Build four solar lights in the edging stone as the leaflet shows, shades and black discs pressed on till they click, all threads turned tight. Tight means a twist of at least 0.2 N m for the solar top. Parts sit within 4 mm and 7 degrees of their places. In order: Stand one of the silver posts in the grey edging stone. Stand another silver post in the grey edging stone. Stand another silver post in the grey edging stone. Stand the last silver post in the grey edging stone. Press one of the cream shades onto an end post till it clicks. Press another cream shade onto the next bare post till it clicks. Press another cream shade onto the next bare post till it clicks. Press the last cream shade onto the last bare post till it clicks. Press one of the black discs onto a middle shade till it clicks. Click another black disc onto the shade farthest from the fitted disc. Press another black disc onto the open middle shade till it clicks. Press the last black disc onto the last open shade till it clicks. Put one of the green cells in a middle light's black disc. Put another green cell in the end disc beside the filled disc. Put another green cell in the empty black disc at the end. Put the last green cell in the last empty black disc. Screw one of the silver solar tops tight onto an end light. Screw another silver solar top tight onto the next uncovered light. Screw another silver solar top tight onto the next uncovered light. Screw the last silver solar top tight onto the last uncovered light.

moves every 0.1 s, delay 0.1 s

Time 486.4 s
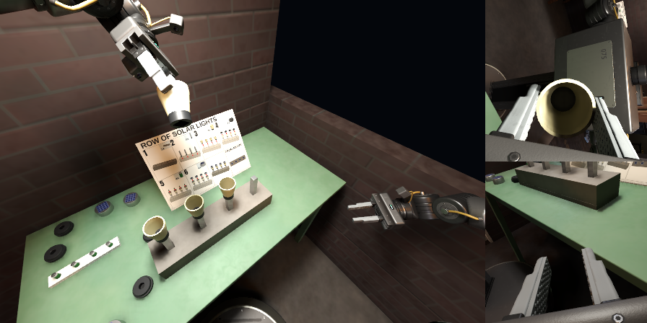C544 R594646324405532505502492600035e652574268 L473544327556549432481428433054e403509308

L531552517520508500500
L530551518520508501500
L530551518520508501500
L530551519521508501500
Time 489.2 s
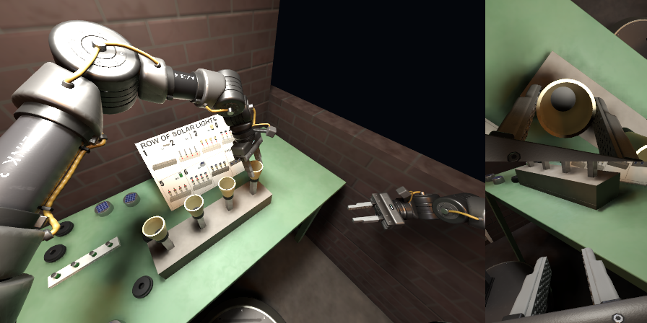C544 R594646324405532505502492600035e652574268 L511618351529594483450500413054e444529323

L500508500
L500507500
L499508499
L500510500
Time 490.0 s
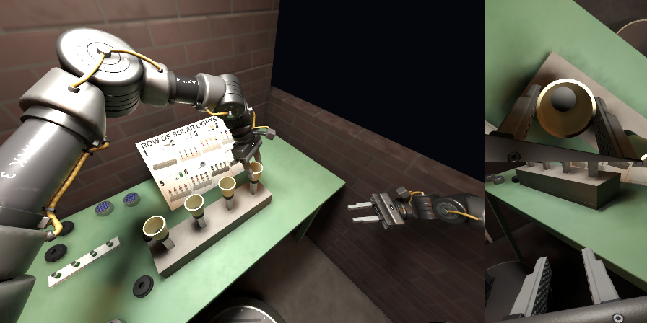C544 R594646325405532505502492600035e652574269 L511620352530594484450501413054e444531324

hold
hold
hold
L499501498
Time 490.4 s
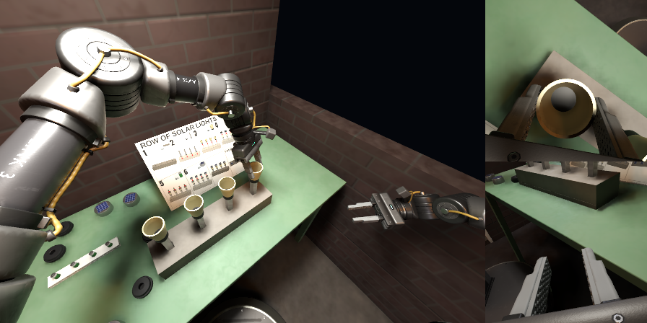C544 R594646324405532505502492600035e652574267 L511620351529594483450500413054e444530323

hold
hold
L499501500499500500516
L499501499
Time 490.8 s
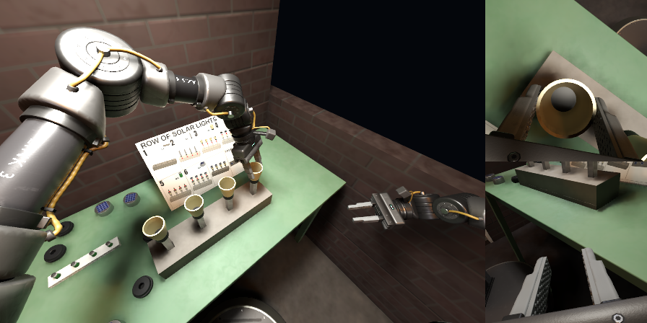C544 R594646324405532505502492600035e652574267 L511620351529594483450500413054e444530323

hold
hold
hold
hold
L497492502
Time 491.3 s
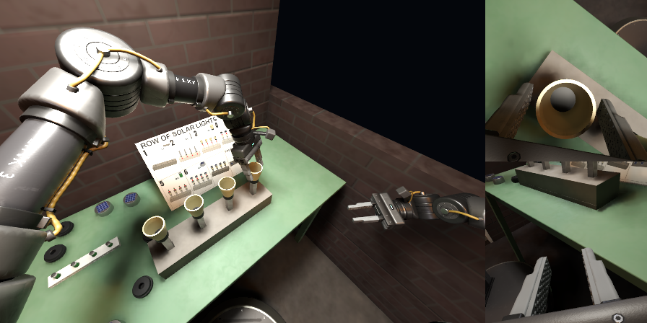C544 R594646324405532505502492600035e652574268 L511620351529594483450499413070e444530323

L492482503
L478475505
L464477505501500500505
L451486503
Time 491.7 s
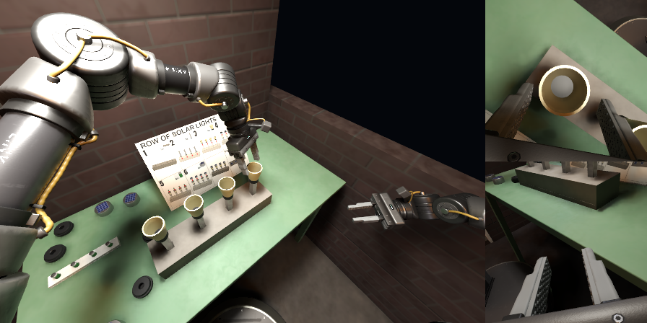C544 R594646324405531505502492600035e651574268 L501611353529594484450501413070e437524322

L445498500500499500500e456488494
L441507497500499501500
L442509496
L443511494501499501500
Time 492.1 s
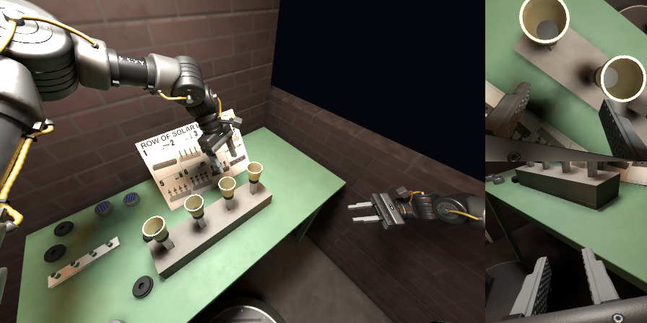C544 R594646324405531505502492600035e652574268 L478612352529595485451501413075e419521319

L444512493e452507491
L443512492e451509489
L443512492500499501500e451513487
L443512491501498501500e454512484
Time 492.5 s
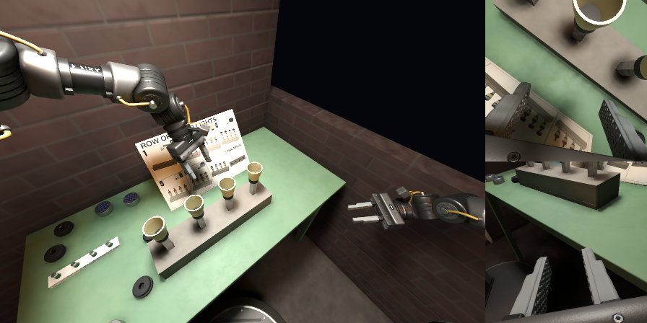C544 R594646324405532505502492600035e652574268 L459616349529595486452501412075e399525315

L444513491501498501500e456515483
L444513490501498502500e459512481
L443513489e460515480
L444513489501498502500e462515478
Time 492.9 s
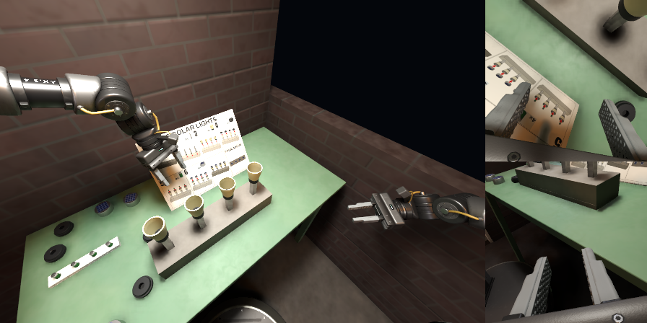C544 R594646324405532505502492600035e652574268 L433622345527596488455502411075e382530307

L444513489501498502500e464513476
L444513488501497503500e466515475
L445512488
L444513488501498503500e470517474
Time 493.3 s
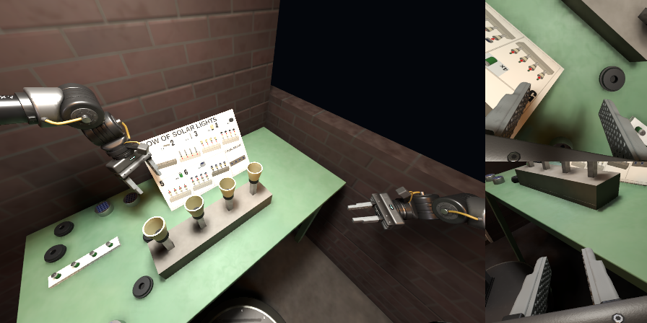C544 R594646324405532505502492600035e652574268 L414626341525596490458502409075e368536297

L443513488501497503500e472516473
L443514487501497503500e476513474
L443514486501497504500e479508474
L445513487501497504500e482504475
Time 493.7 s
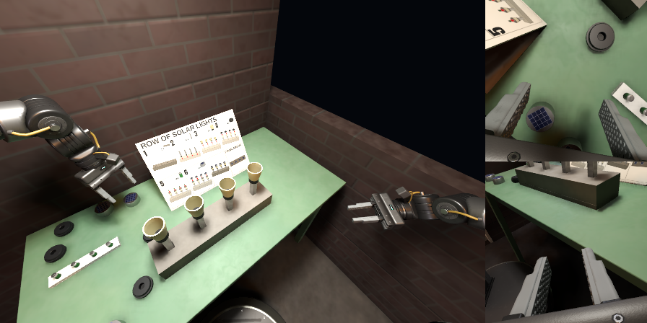C544 R594646324405532505502492600035e652574268 L389631336521598493461502408075e358542287

L444513486501496505500
L444513487501496505500
L443514486501496505500
L444515486501496505500
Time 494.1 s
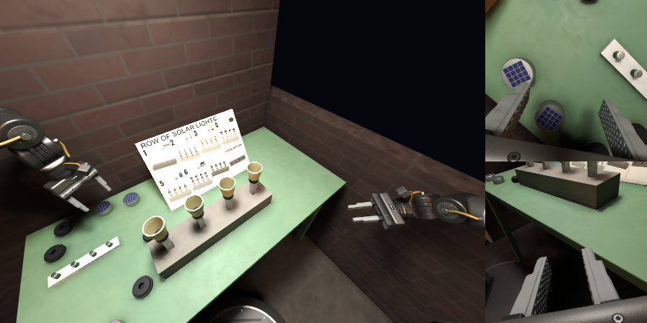C544 R594646324405532505502492600035e652574268 L366636330516599495466501406075e352544278

L445516485501496506500e488513480
L445516485502495507500
L445517485502495507500
L446519486502495507500
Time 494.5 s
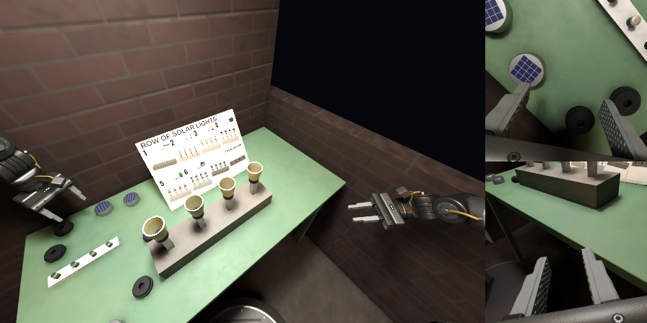C544 R594646324405532505502492600035e652574268 L347641325509600498472500404075e347549270

L450522486502495507500
L462522489501496506500e496516493
L476520493501497505500e498516495
L489513497
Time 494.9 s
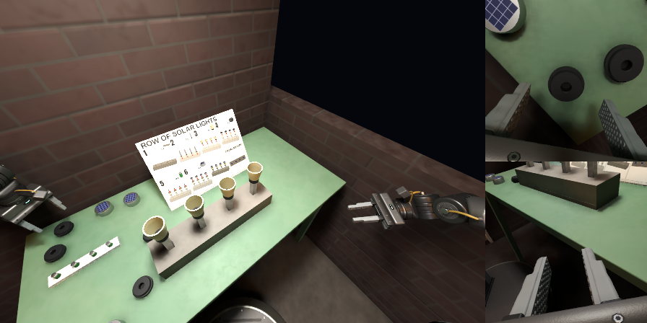C544 R594646324405532505502492600035e652573268 L331650320501600500477500403075e346555267

hold
hold
L500501500500500501500
L500501500
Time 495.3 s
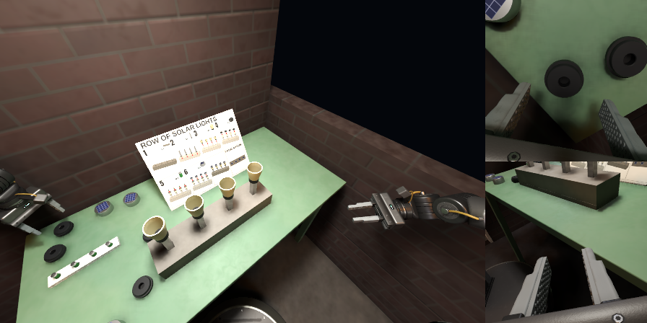C544 R594646324405532505502492600035e652574268 L330651320500600500477500403075e346556267

hold
hold
L499509501
L499518502
L499527502
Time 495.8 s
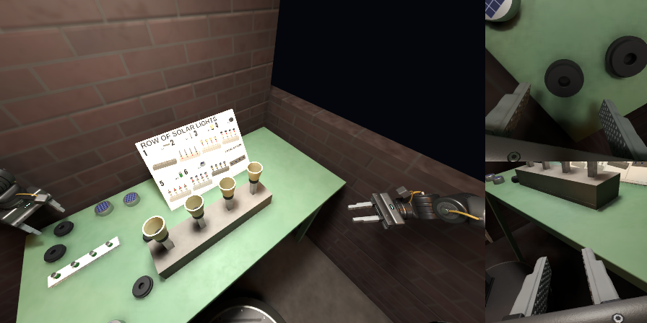C544 R594646325405532505502492600035e652574268 L330652321499600500477500403075e346557269

L499529501
L499527500
L500522500
L500517500
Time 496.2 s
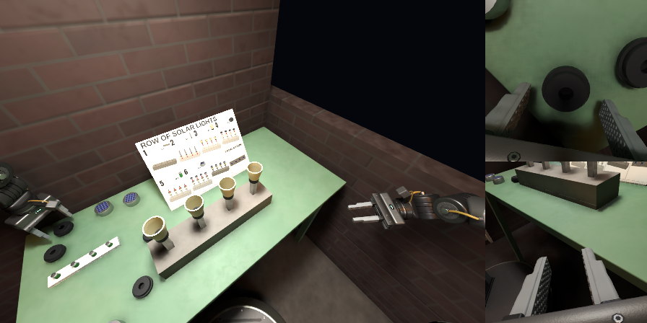C544 R594646324405532505502492600035e652574267 L330663321500600500477499403075e348562272

L500513500500500500460
L500508500501500500460
L500505500500500500460
L500502500500500500460
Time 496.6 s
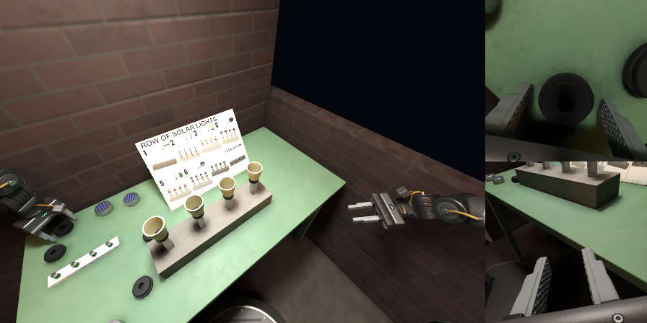C544 R594646324405532505502492600035e652573267 L330667321500600500477500403065e348564272

L500501500500500500460
L500501500500500500490
L500501500500500500490
L500501500500500500490
hold
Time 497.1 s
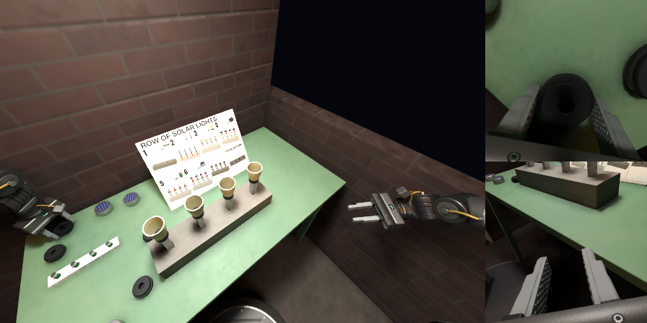C544 R594646324405532505502492600035e652574268 L330667321500600500477500403056e348564273

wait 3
L503492501
L510483502499500499500
L526478506498499498500
L542479510497499496500
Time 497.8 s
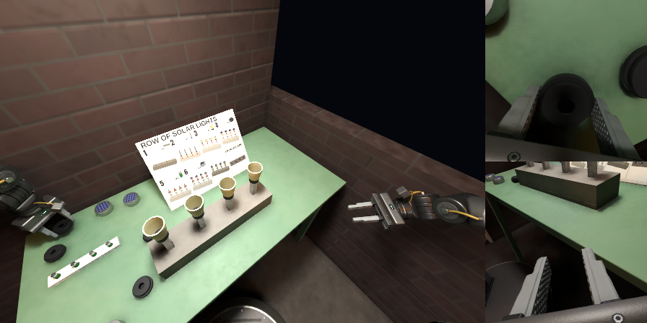C544 R594645324405532505502492600035e652574268 L334662322501600499478499402056e348561272

L553480513497499496500
L556481513497499496500e506489512
L556482512498499497500e506488513
L557483512498498497500
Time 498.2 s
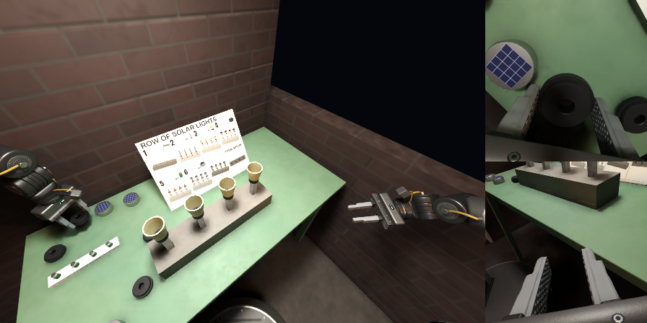C544 R594646324405532505502492600035e652574268 L358653327505600496479497402056e350557276

L556484511
L557483512498499498500
L556483512
L556483511499499498500
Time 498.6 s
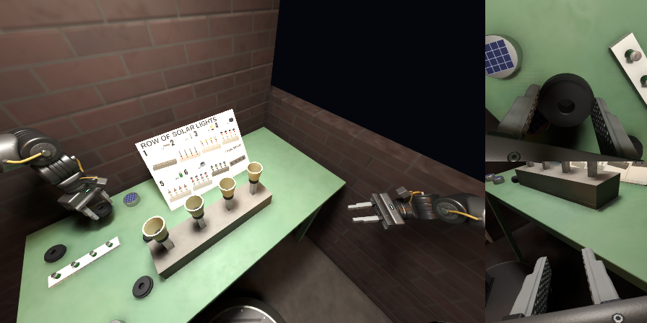C544 R594646324405532505502492600035e652574268 L381646332507600494481495402056e354555283

L556483510e517489524
L555483510500499499500e520483526
L556482510500499500500e525480529
L556482509e526483528
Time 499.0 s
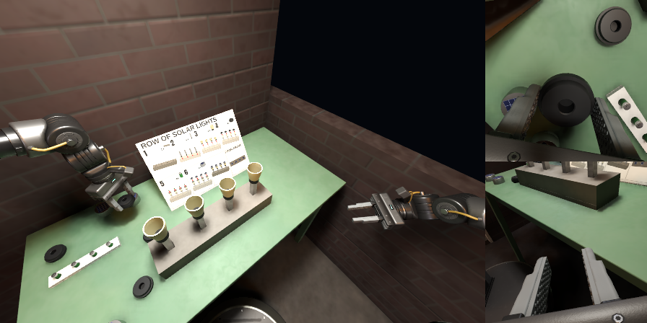C544 R594646324405532505502492600035e652574268 L400640336508600494482496402056e362549294

L556482508500499501500e529487529
L555482508e533482529
L555482507501499501500e537477528
L554482506e537478525
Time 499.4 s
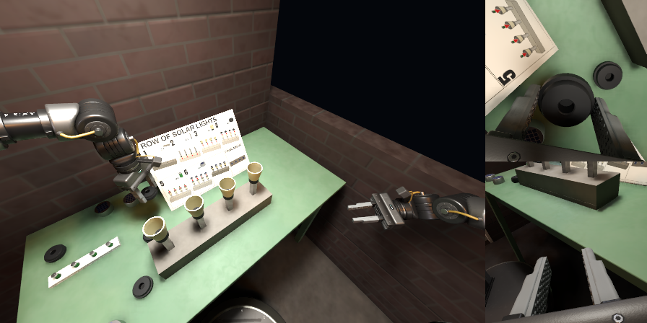C544 R594646324405532505502492600035e652574268 L425631339506600495484496401056e375542305

L556480505501499501500
L555480505501499501500
L556480505501500501500e546479521
L555480503501500501500e549473517
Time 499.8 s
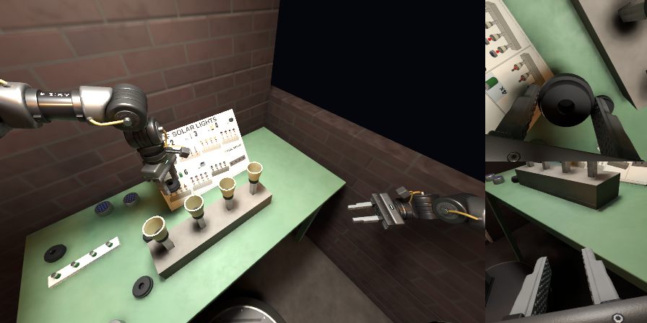C544 R594646324405532505502492600035e652574268 L447623341504600496485497401056e391535314

L554479501501500502500e550474514
L555478499501499502500
L554478498501499502500
L554478496502500501500e549482506
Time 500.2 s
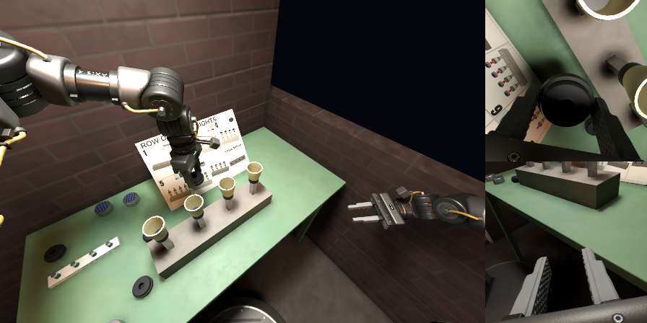C544 R594646324405532505502492600035e652574268 L468614340502600498486498401056e411526319

L553479491502500501500e550474500
L549482487e548475496
L537492486501500501500e535487498
L523503487e522499501
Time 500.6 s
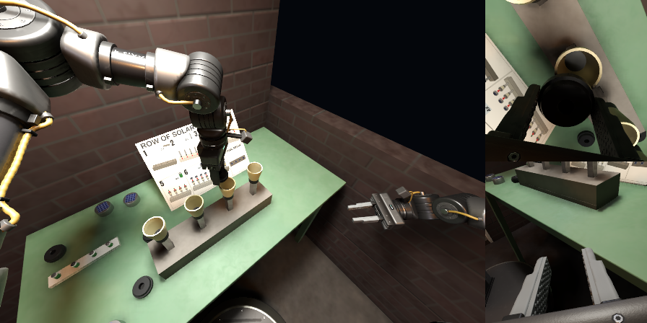C544 R594646325405531505502492600035e651574268 L486608336500600500486500401056e428518319

L509507493500500500500
hold
L499501500
hold
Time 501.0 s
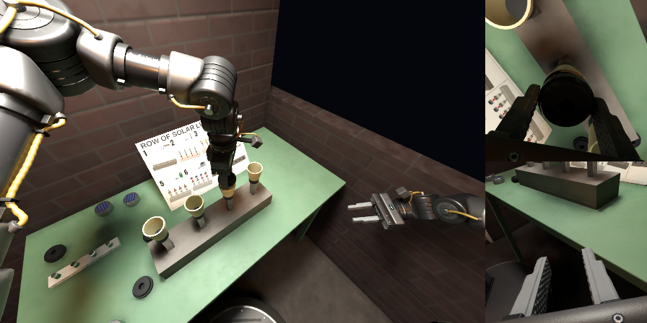C544 R594646324405532505502492600035e652574268 L487610334500600500486500401056e432519319

hold
L500502500
L499505501
L499507501
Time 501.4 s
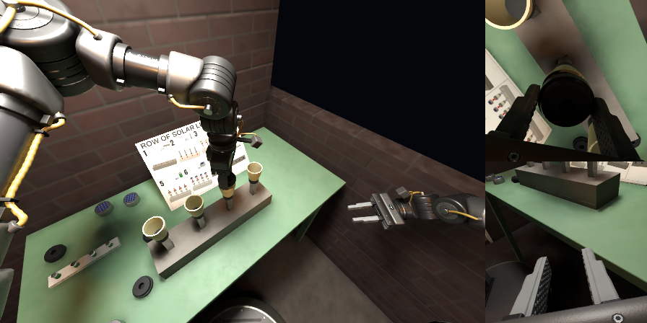C544 R594646324405532505502492600035e652574268 L487611335500600500486500401056e431519320

L499507500
L500507500
L500507500
L500507500
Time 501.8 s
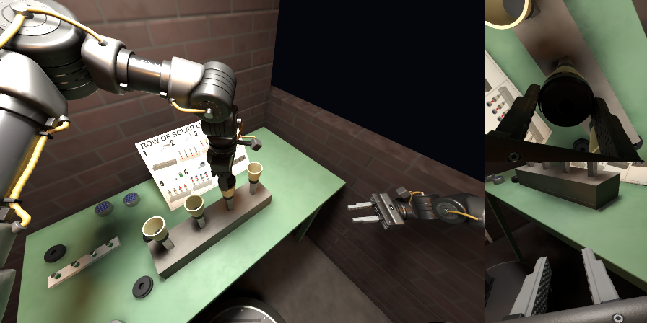C544 R594646324405532505502492600035e652574268 L487613335500600500486500401056e431521321

L499507500
L499508499
L500507500
L500508499
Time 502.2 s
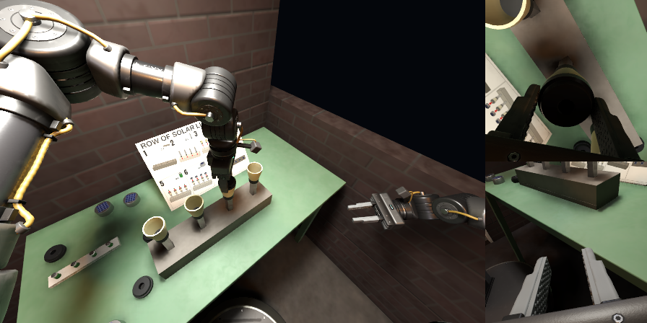C544 R594646325405532505502492600035e652574268 L487614335500600500486500401056e432523321

L500511500
L499513500
L499515501
L499502501500500500500
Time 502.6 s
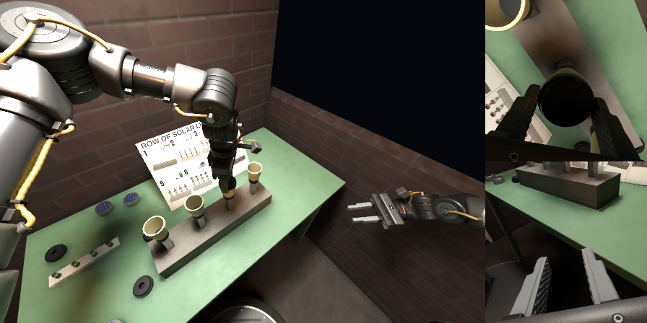C544 R594646325405531505502492600035e652574269 L487615335500600501486501401056e432523322

hold
hold
hold
hold
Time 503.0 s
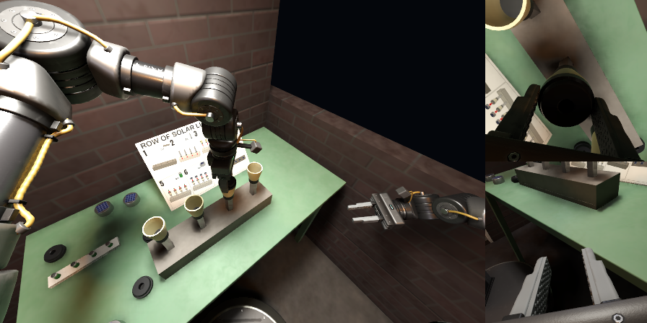C544 R594646325405532505502492600035e652574268 L487615335500600500486500401056e431523321

hold
L499502500500500500516
hold
hold
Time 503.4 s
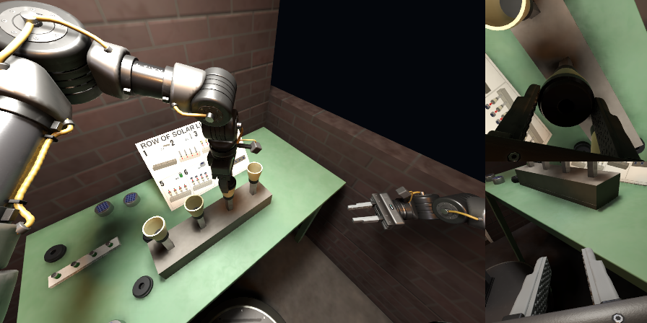C544 R594646324405532505502492600035e652574268 L487615335500600500486500401066e431523321

L500501500500500501500
hold
hold
hold
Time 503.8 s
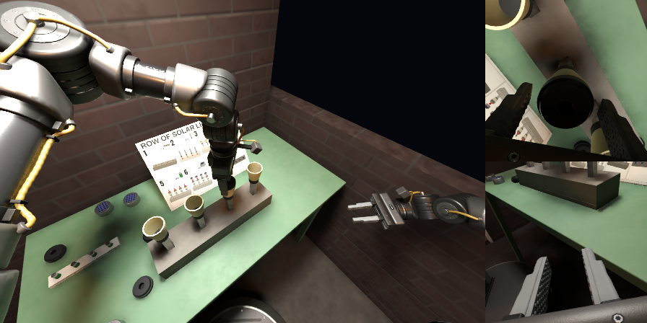C544 R594646324405532505502492600035e652574268 L487615335499600500486500401072e432523321

L499501500
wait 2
L500491499
L496482500499500500500
L481480502497501499500
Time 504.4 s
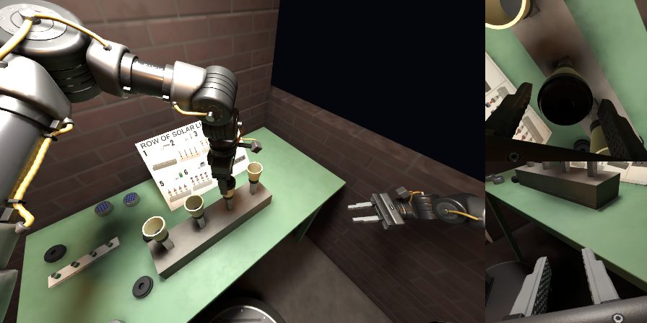C544 R594646324405531505502492600035e652574268 L487611335499600500486500401072e431521320

L463488503496501497504
L449500503495502496500
L443510502495502496500e445507492
L442516500495502496500e446511490
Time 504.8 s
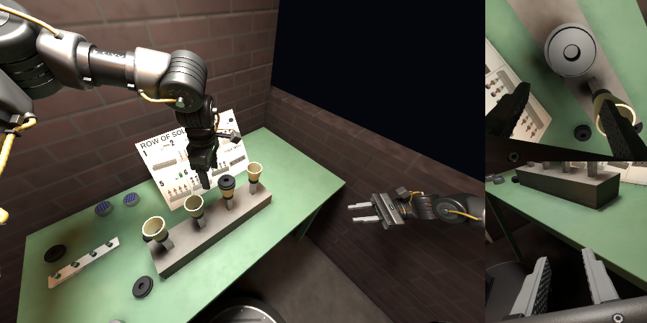C544 R594646324405532505502492600035e652574268 L467610336504600493483494402076e413521318

L444517498496502496500e446511486
L444517496497501496500
L444517495497501496500
L443518494497501496500
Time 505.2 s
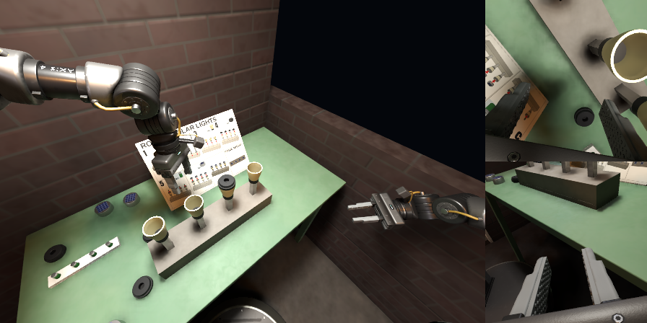C544 R594646324405532505502492600035e652574268 L444617334510599488481490402076e391526311

L443518493498501496500
L443518492499501496500e455512472
L444517491499500496500
L445516490499500497500
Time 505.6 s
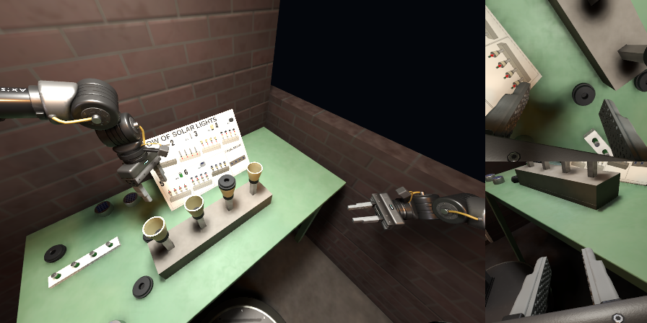C544 R594646324405532505502492600035e652574268 L425623332515598486479490403076e373532301

L444517489500500497500
L445517488500500497500
L445517487501500496500
L445516486501500496500
